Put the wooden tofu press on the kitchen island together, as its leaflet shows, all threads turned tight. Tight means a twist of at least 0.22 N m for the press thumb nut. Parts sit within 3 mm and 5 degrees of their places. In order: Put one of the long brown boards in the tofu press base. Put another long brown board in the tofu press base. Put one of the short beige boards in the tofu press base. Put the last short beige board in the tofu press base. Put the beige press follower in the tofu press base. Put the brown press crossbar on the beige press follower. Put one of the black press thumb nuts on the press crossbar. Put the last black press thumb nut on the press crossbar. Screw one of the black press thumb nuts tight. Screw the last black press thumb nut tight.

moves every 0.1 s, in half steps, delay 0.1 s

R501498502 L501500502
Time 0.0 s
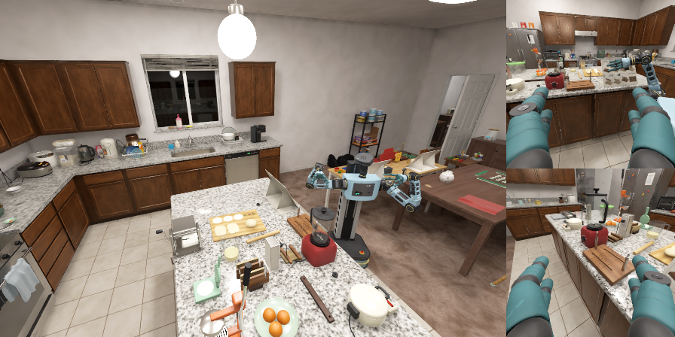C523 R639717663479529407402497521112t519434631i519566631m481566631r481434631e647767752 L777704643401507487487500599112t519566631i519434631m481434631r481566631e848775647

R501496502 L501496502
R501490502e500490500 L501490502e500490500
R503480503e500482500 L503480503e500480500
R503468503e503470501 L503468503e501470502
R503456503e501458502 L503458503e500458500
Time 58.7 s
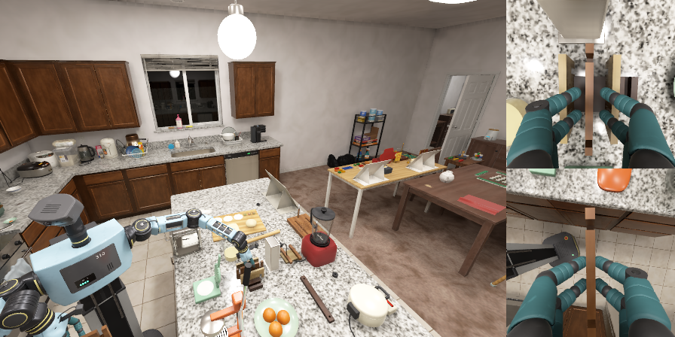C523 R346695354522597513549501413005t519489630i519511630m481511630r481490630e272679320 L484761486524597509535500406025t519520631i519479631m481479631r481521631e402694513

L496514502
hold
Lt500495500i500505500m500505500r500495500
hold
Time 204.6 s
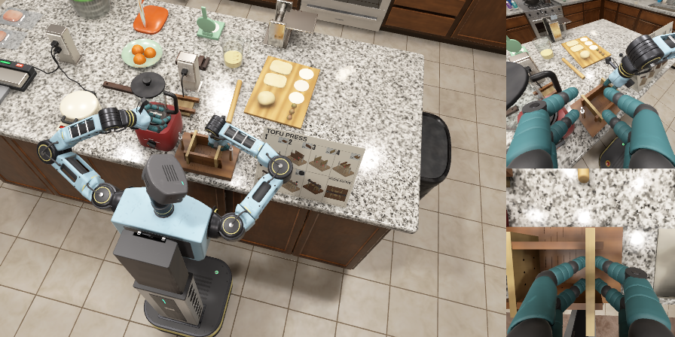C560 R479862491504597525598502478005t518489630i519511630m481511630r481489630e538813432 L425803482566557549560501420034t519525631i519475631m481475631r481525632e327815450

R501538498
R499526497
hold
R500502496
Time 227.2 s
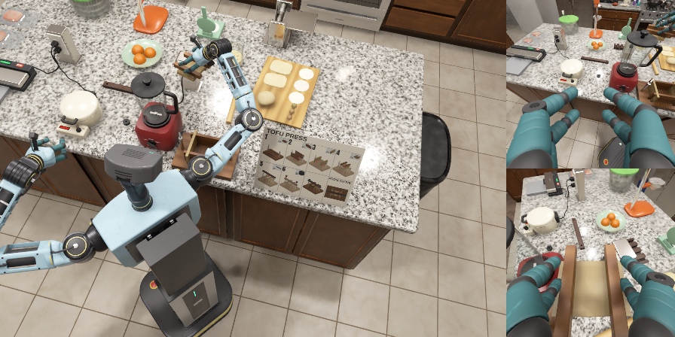C560 R445807563438568538552500585081t518451631i519549631m481550631r481450631e508805480 L342785436502558582600500498034t519525631i519475631m481475631r481525632e307798338

hold
Rr500522499 B498502496
B492507484
Rm500477499 B484514467
B476521451
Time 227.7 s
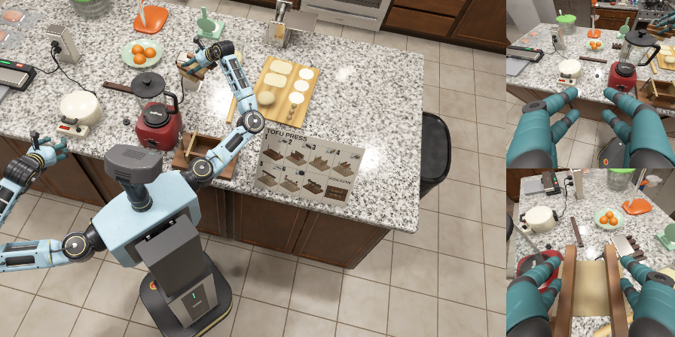C560 R451808561439569540555500584081t518451631i519549631m481550631r481450631e510805477 L343786437505558581600500494034t519525631i519475631m481475631r481525632e306798338

B470526440
Rr500523500 B468529434
Rm500477500 B469529434
B471526439
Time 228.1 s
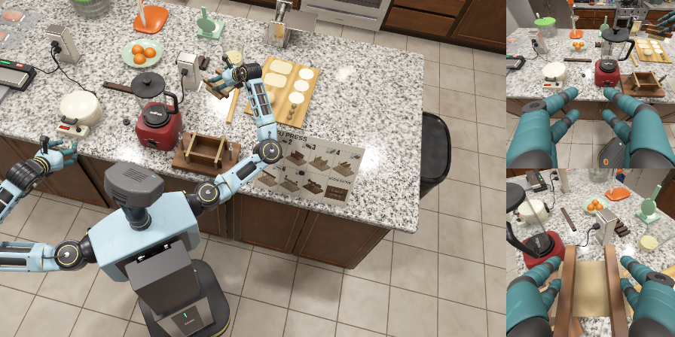C560 R483807535447568551569500572081t518451631i519549631m481550631r481450631e525805446 L355785432519557580597500476034t519525631i519475631m481475631r481525632e300798343

Rm500476500r500524500 B476521450
B483515465
B491508482
Rr500525500
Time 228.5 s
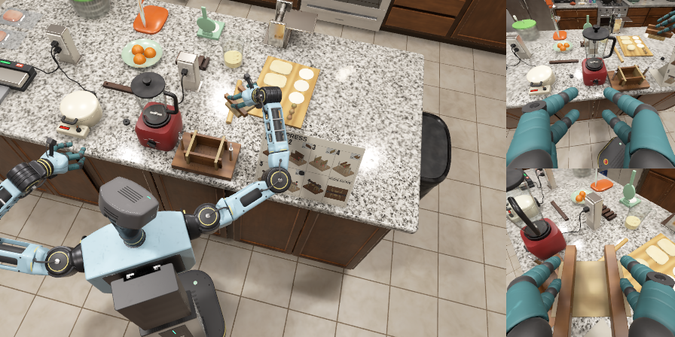C560 R501807514454568557578500563081t518451631i519549631m481550631r481450631e533805417 L361785430530557576593500464034t519525631i519475631m481475631r481525632e295798350

hold
Rm500475499
hold
hold
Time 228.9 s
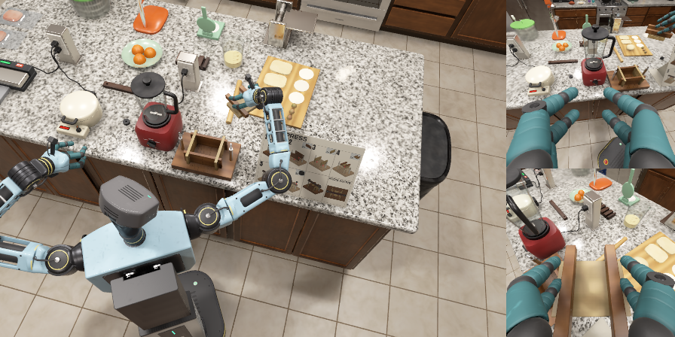C560 R502808515454569557578500562081t518451631i519549631m481550631r481450631e533805415 L361786431530558576593500463034t519525631i519475631m481475631r481525632e295798351

Rr500526499
Rm500474499
hold
hold
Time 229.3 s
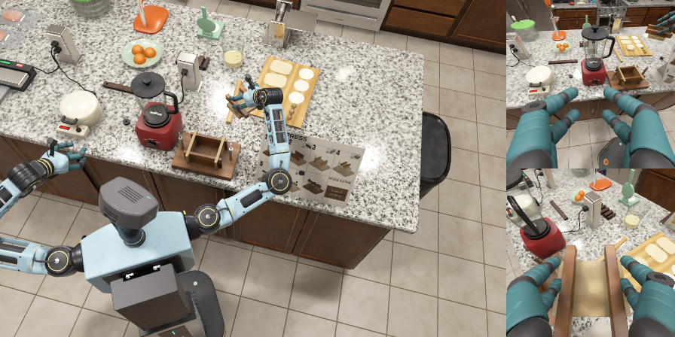C560 R502807514454568557578500562081t518451631i519549631m481550631r481450631e533805415 L361785430530557576593500464034t519525631i519475631m481475631r481525632e295798350

hold
Rr500527499
Rm500473499
hold
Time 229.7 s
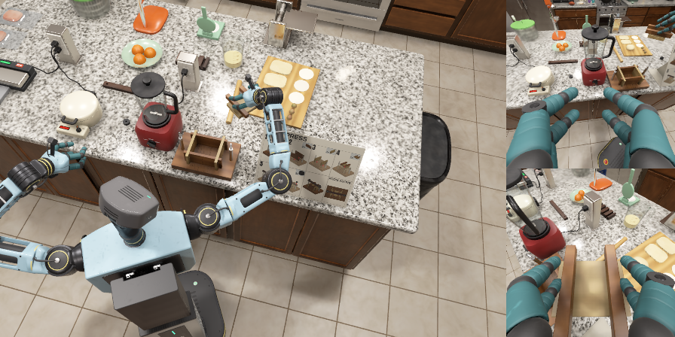C560 R502807515454568557578500562081t518451631i519549631m481550631r481450631e533805415 L361785430530558576593500463034t519525631i519475631m481475631r481525632e295798350

hold
R480502494500506500500
R461504490500512500500r500528499
R440508486500520500500m500472499
R425510484500526500500
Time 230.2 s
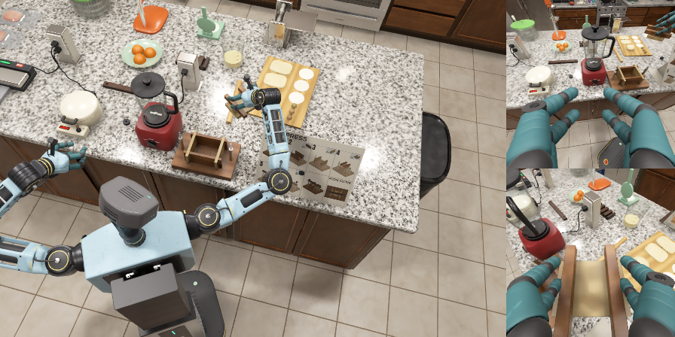C560 R500808514456568558580500560081t518451631i519549631m481550631r481450631e533805415 L361785431530558576593500463034t519525631i519475631m481475631r481525632e295798350

R407514482500532500500
R395518479500538500500
R391528474502542501500
R397538468502544501500m500471499r500529499
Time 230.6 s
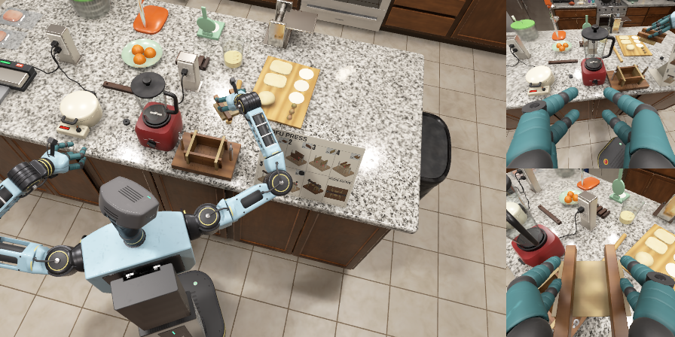C560 R486811512467569565589500545082t518451631i519549631m481550631r481450631e534806414 L361785430530558576593500464034t519525631i519475631m481475631r481525632e295797351

R410552462502546501500
R422564458502546501500m500471498
R439576454502546501500
R451586450501546503500
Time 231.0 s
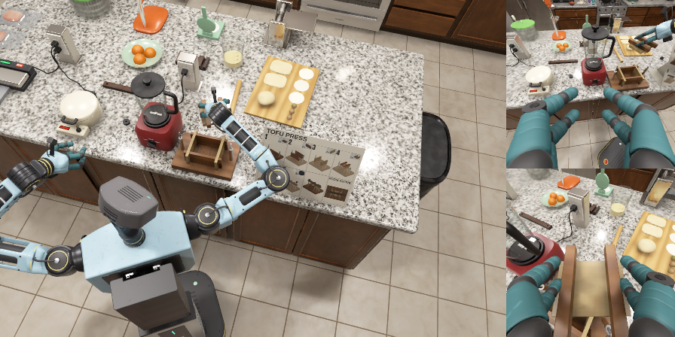C560 R471819508485568572598499521082t518451631i519549631m481550631r481450631e531806418 L361785430530558576593500464034t519525631i519475631m481475631r481525632e295797351

R464590449501546503500m500470498r500530498
R473594450502544501500e476508530
R479590454500540500500
R483584459500534500500
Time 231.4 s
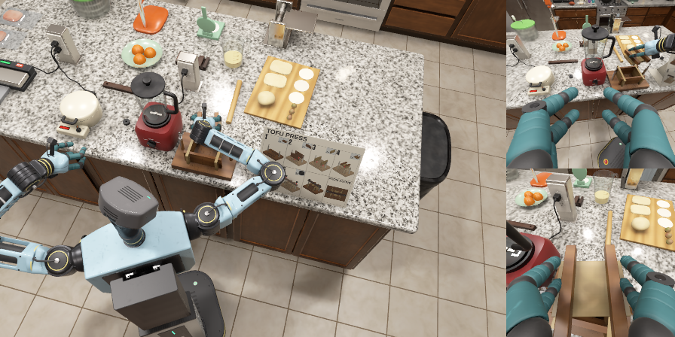C560 R464834500504568574600500494082t518451631i519549631m481550631r481450631e528808422 L361785430530558576593500464034t519525631i519475631m481475631r481525632e295797350

R487574468500524500500
R491564480500516500500r500531498
R496550488m500469498
R498536492
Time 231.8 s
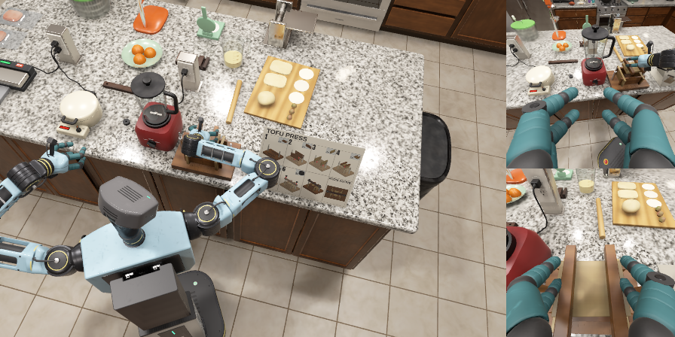C560 R462847495516567572598500478082t518451631i519549631m481550631r481450631e525810427 L361785430530558576593500464034t519525631i519475631m481475631r481525632e295797350

R499520494
hold
hold
Rr500532498
